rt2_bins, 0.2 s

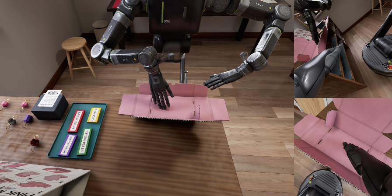R 369 -39 822, -44 32 -84, 90 12 -42, 30, tips 55 104 74, 27 143 97, 4 154 101, -18 145 97, -40 121 88. L 288 277 768, 1 -10 -99, -7 99 -10, 28, tips 56 -104 74, 26 -140 101, 4 -153 102, -18 -145 98, -40 -122 85. Base. Camera 1007 -70 1454, -67 -8 -74, -7 100 -4

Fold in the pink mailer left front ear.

0 128 128 128 128 128 128 217 128 128 128 128 128 128 129 127 129 128 128 128 128 128 128 135 104 131 128 128 128 182 128 128 128 128 128 128 128 128 128 128 128 128 128 128 128 128 128 128
